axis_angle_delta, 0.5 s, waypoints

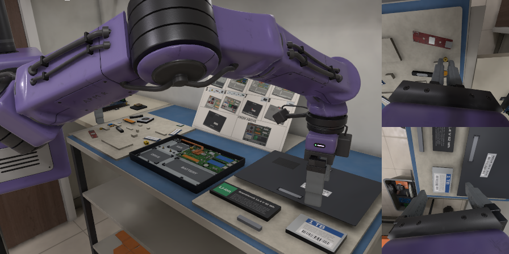R 555 -407 116, 0 0 -100, 87 50 0, 94. L 316 499 50, 1 0 -100, -1 100 0, 13. Base. Camera 94 -742 445, 44 83 -35, 87 -48 -4

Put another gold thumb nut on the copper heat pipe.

right position: 0.0 0.0 0.0
left position: -0.1 0.0 -0.3; rotation: 0.15 0.14 0.98 2.0
base: 0.0 0.0 0.0
